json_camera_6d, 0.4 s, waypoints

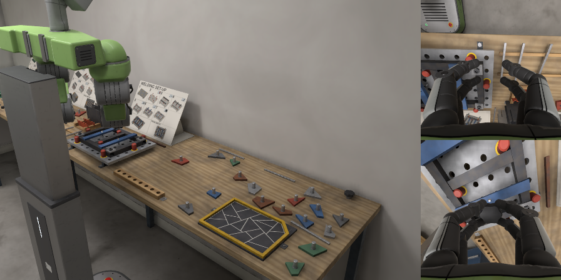R -480 -77 1922, 0 91 41, 89 -18 41, 13, tips 19 -14 145, 18 15 145, -18 16 145, -18 -16 145. L -769 -111 1987, 0 91 41, -74 -28 61, 39, tips 18 27 146, 18 -28 146, -18 -27 146, -18 27 146. Base. Camera 873, 0 -91 -41
{"right": {"position": [-0.480, -0.077, 1.922], "rotation": [-0.450, -0.366, 0.814, 0.893, -0.183, 0.411], "gripper": 0.013, "thumb": [0.019, -0.014, 0.145], "index": [0.018, 0.015, 0.145], "middle": [-0.018, 0.016, 0.145], "ring": [-0.018, -0.016, 0.145]}, "left": {"position": [-0.769, -0.111, 1.987], "rotation": [-0.673, 0.299, -0.677, -0.740, -0.276, 0.614], "gripper": 0.039, "thumb": [0.018, 0.027, 0.146], "index": [0.018, -0.028, 0.146], "middle": [-0.018, -0.027, 0.146], "ring": [-0.018, 0.027, 0.146]}, "base": [0.000, 0.000, 0.000]}

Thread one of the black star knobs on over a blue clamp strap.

{"right": {"position": [-0.481, -0.061, 1.926], "rotation": [-0.450, -0.367, 0.814, 0.893, -0.183, 0.411], "gripper": 0.000, "thumb": [0.017, 0.001, 0.139], "index": [0.019, -0.006, 0.135], "middle": [-0.017, -0.008, 0.134], "ring": [-0.017, 0.009, 0.134]}, "left": {"position": [-0.768, -0.111, 1.987], "rotation": [-0.673, 0.299, -0.677, -0.740, -0.276, 0.613], "gripper": 0.038, "thumb": [0.018, 0.027, 0.146], "index": [0.018, -0.028, 0.146], "middle": [-0.018, -0.027, 0.146], "ring": [-0.018, 0.026, 0.146]}, "base": [0.000, 0.000, 0.000]}
